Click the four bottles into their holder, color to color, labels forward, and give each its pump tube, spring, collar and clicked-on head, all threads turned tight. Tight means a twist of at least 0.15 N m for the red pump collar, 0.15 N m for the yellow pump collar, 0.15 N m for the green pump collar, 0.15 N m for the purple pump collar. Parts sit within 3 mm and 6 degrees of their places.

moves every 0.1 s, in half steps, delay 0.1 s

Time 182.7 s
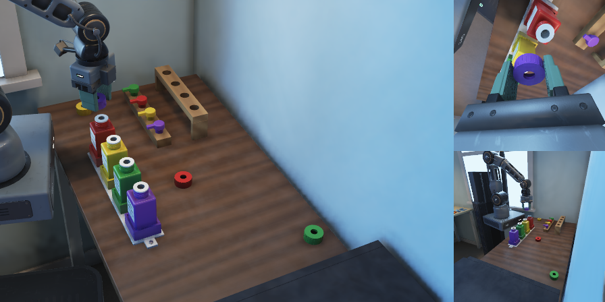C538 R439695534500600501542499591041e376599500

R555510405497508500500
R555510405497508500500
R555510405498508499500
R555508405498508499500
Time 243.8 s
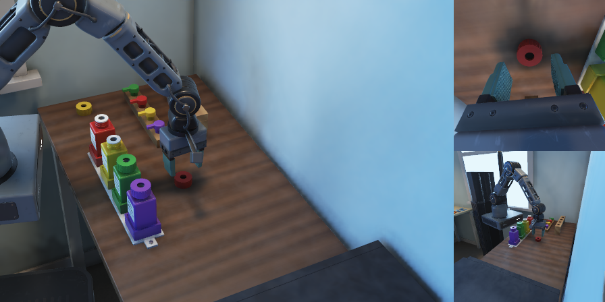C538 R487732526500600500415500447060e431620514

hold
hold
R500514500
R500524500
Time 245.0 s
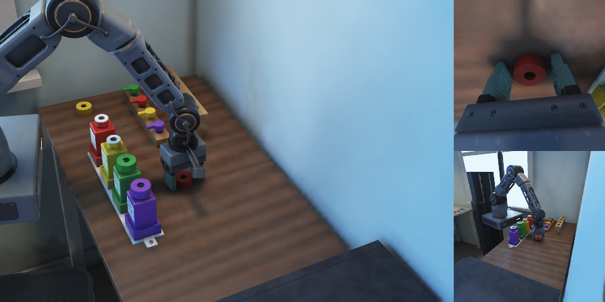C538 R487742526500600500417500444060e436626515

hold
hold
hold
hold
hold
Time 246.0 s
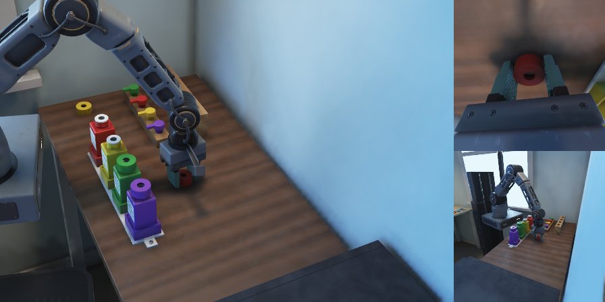C538 R487740526500600500418500443042e435625515

R484440507500444500500
R471436513500432500500
R460434516500426500500
R451442519499424502500
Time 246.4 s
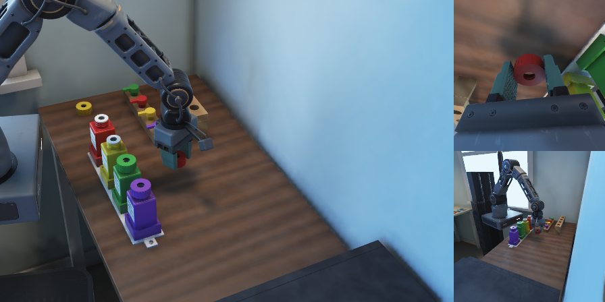C538 R482726528501600500449501414042e426616514

R442448522499422502500
R438454524500424500500
R437458526500424500500
R434464526499424502500
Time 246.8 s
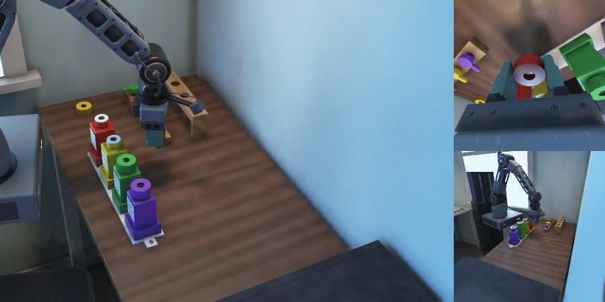C538 R469714533501600500506500400042e412607514

R433468527499424502500
R432470529499424502500
R430472528499424502500
R430472528500424500500
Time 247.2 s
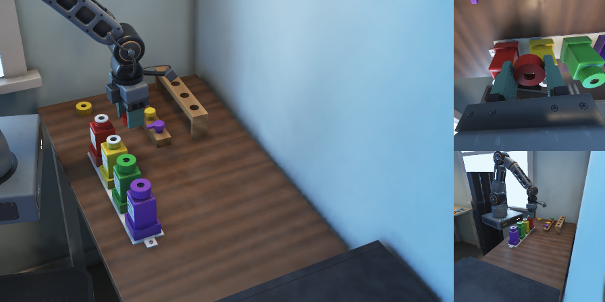C538 R454706539501600500561499421042e397601512

R433474527500426500500
R442482522499438502500
R456492518499454502500
R471504513502468501500
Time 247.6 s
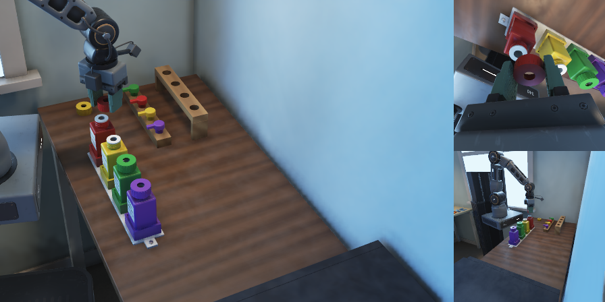C538 R440701544501600499592499460042e385599508

R481514507502480501500
hold
R499506502500498500500
hold
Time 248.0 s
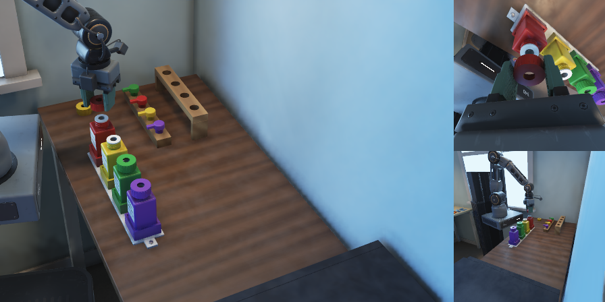C538 R437702546501600500596500473042e383598507

R500502500
R500504500
R500512500
R502520501
R502524501
R501526498
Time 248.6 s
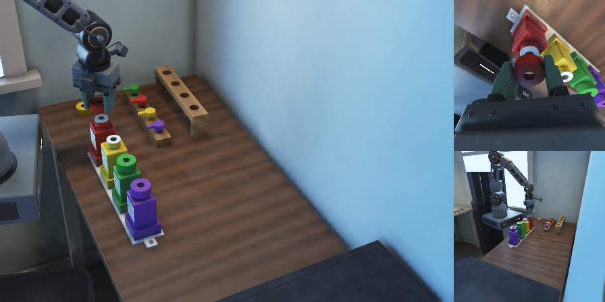C538 R437704546500600500596500472042e385599508

R501524498
R500522500
R500516500
R500510500
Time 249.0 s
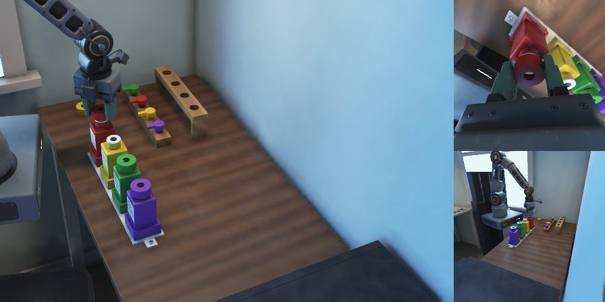C538 R437709545500600500596500472042e388599511

R500508500
R500506500
R500506500
R500506500
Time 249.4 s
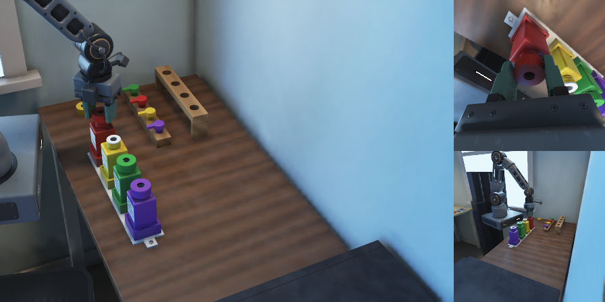C538 R437711546501600500596500472042e389599511

R500508500
hold
R500504500
hold
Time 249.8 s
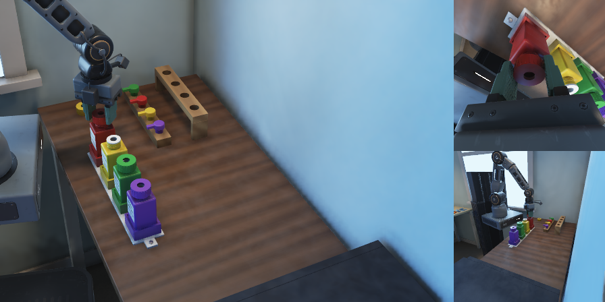C538 R437712545500600500596500472042e390600512

hold
R500502500500526500500
R500502500500554500500
R500502500500576500500
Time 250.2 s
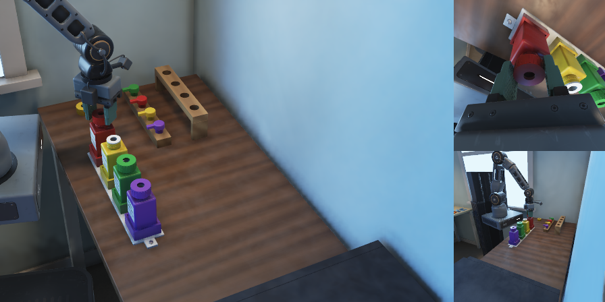C538 R437712545500600500591500459042e390600512

R500502500500592500500
R500502500500600500500
R499502502501600498500
R500502503501602498500
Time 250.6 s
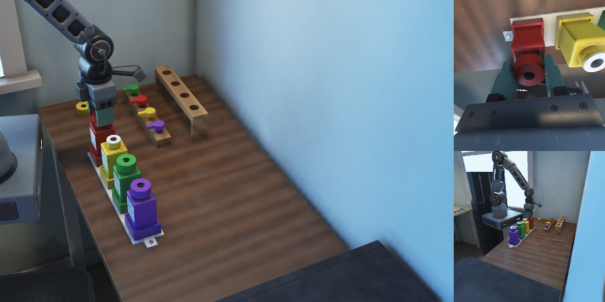C538 R437712546500600500544499410042e390600512

R502502501502600501500
R502502501502600501500
R502502501503600500500
R502502501501600498500
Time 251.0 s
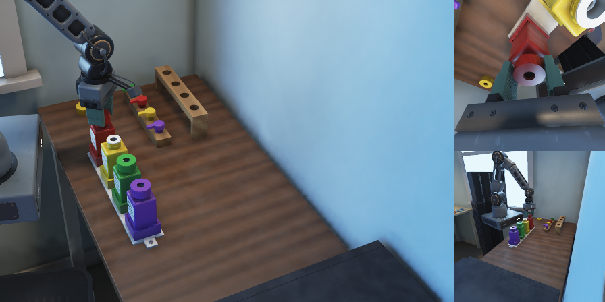C538 R437712546500600499469499405042e390600512

R502502501501602498500
R502502501503600500500
R502502501503600500500
R502502501501600498500
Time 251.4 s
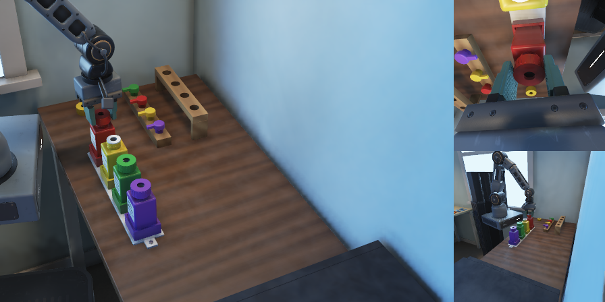C538 R437712546499600499411499454042e391600513

R502502501501600498500
R502502501501600498500
R502502501501596498510
R502502501501584498500
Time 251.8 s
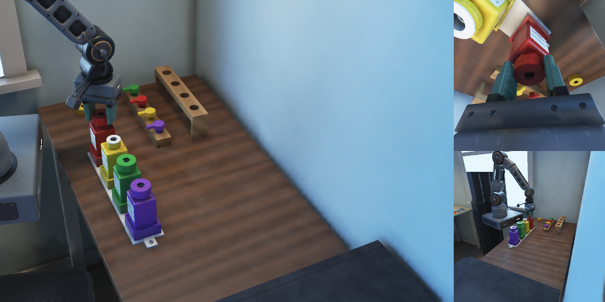C538 R437712546499600500404499528042e391600513

R502502501500562497500
R500502500500510497500
R498502499500456500500
R498504499500422500500
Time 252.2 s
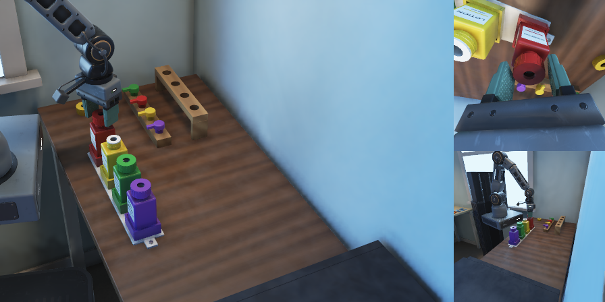C538 R437712546500600500414500551052e390600513

R500504500500402500500
R500502500498396499500
R501502498498396499500
R498502499500392500500
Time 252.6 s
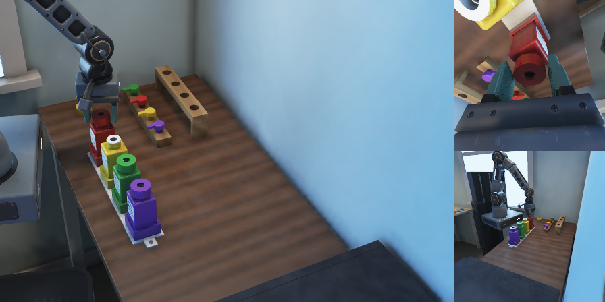C538 R437712546501600500402501481052e390600512

R500502500499394502500
R500502500499394502500
R500502500500394500500
R500502500500394500500
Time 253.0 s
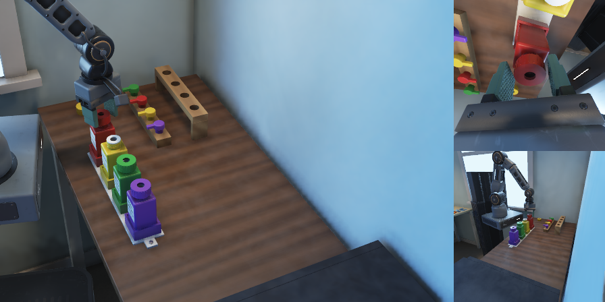C538 R437712546500600500446500416052e390600513

R500502500498394499500
R500504500498394499500
R500502500500394500500
R501502498499394502500
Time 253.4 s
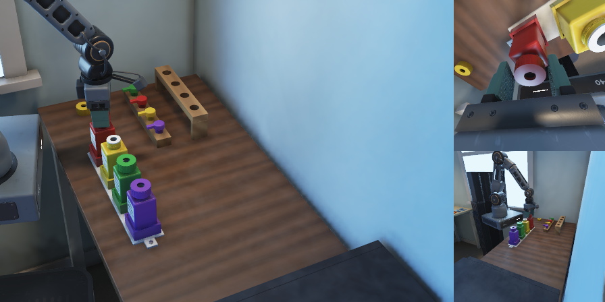C538 R437712546501600500524500403052e390600512

R501502498498394499500
R500502500498396499500
R500502500500394500500
R500502500499396502500
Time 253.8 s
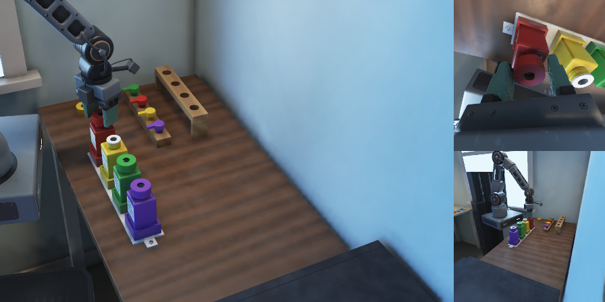C538 R437712546501600500587499451052e390600512

R500502500498396499500
R500502500498396499500
R500502500500392500500
R500504500499392502500
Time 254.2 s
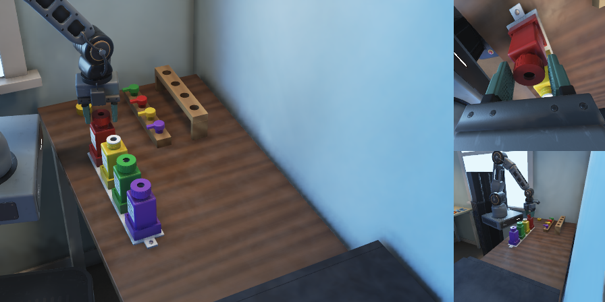C538 R437712546501600500596499529052e390600512

R500504500498396499500
R500502500500396500500
R500502500500396500500
R500502500498396499500
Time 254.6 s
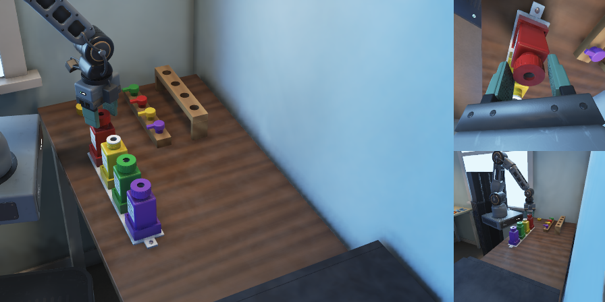C538 R437712546500600500545500589052e390600512

R500502500498398499485
R500502500500414500500
R500502500500434500500
R500502500500462500500
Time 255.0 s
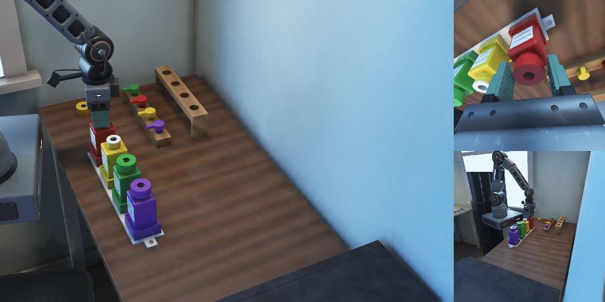C538 R437712546501600500477500597048e390600512

R500502500500488500500
hold
R500502500500500500500
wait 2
R500502500500528500500
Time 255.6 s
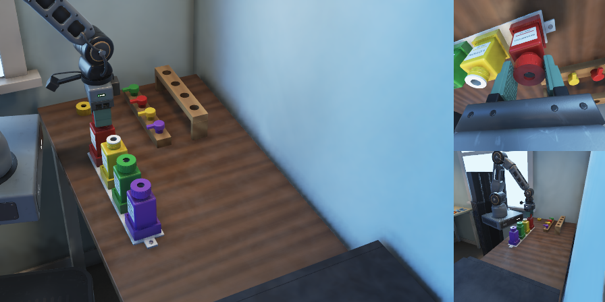C538 R437712546501600500466500594041e390600512

R500502500500556500500
R500502500500580500500
R500502500500596500500
R500502500502604501500
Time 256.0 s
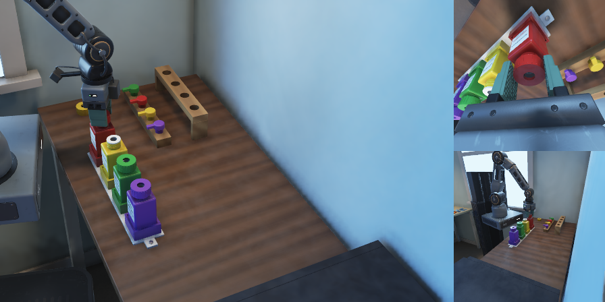C538 R437712546501600500513500599041e390600512

R500502500502606501500
R500502500502606501500
R500502500501606498500
R502502501501606498500
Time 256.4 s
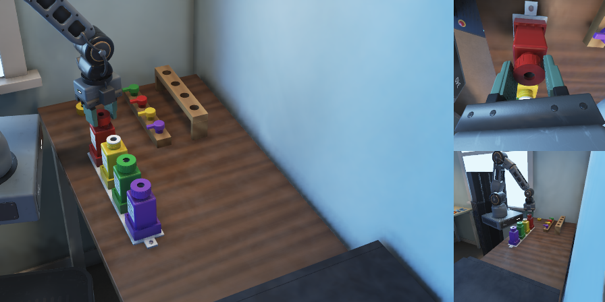C538 R437712546500600500581500559041e390600512

R502502501503606500500
R502502501501606498500
R502502501501606498500
R502502501501604498500
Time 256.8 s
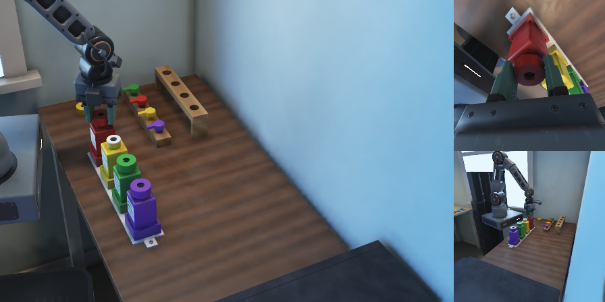C538 R437712546500600500598500482041e391600513

R502502501501606498500
R502502501501606498500
R502502501501606498500
R502502501501606498500
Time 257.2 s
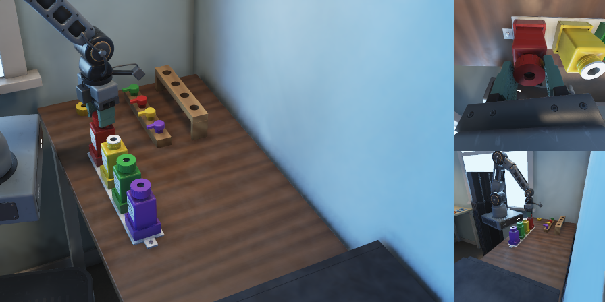C538 R437712546500600500555500417041e391600513

R502502501501606498500
R502502501501604498500
R502502501503604500500
R502502501503604500500
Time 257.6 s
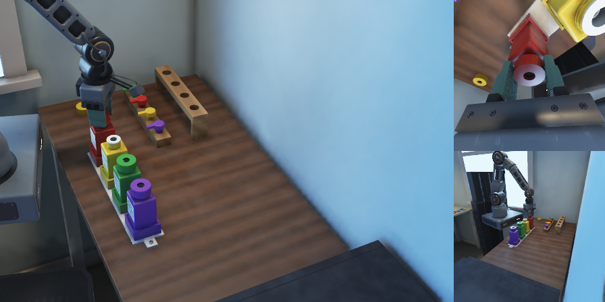C538 R437713546500600499478499403041e391600513

R502502501501606498500
R502502501501606498500
R502502501503606500500
R502502501503606497500
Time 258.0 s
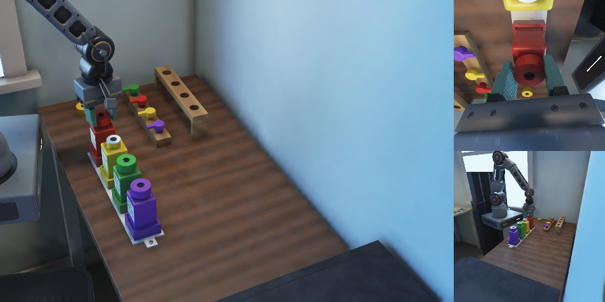C538 R437713546499600499410499457041e391600513

R502502501501606498500
R502502501501606498500
R500502500501604498510
R500502500501588498500
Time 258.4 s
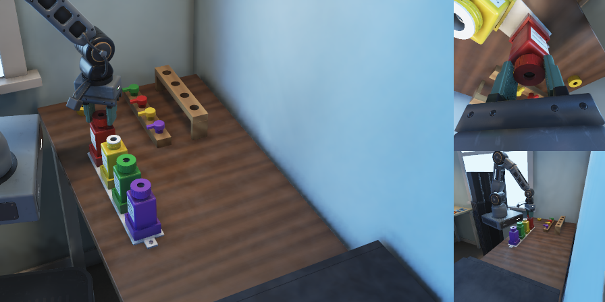C538 R437713546499600500404500527041e391600513

R500502500501562498500
R500502500501510498500
R500502500498458499500
R500502500498420499500
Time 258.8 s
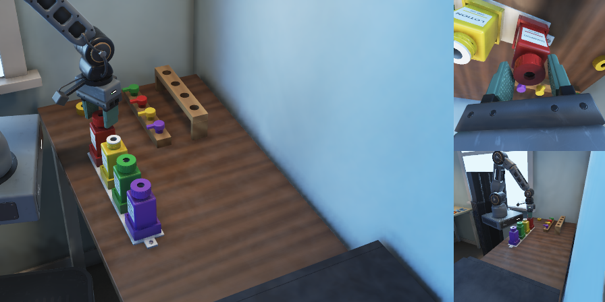C538 R437713546500600500414500552051e391600513

R500504500500402500500
R500504500500396500500
R500502500500394500500
R500502500498394499500
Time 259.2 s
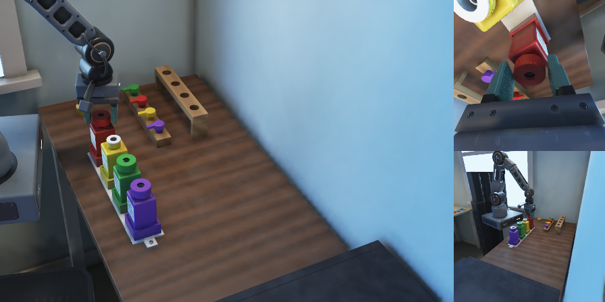C538 R437713546500600500402500480051e391600513

R500502500498396499500
R500502500499394502500
R501502498499396502500
R501502498500394500500
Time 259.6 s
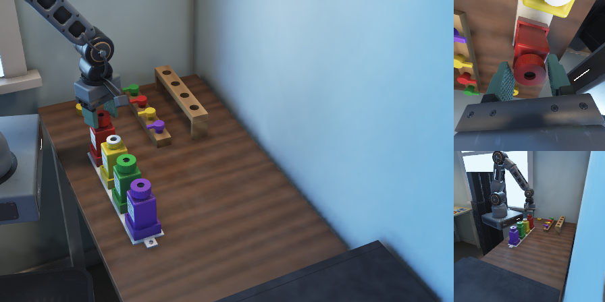C538 R437713546500600500446500416051e391600513

R500502500500394500500
R500502500498394499500
R500502500498394499500
R500502500500396500500
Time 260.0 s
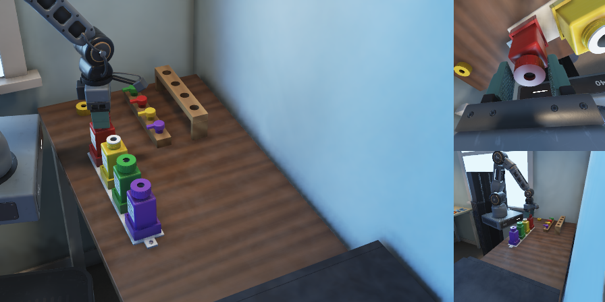C538 R437713546501600500524500403051e391600513

R500502500499396502500
R500502500497394500500
R500502500498394499500
R500502500500394500500
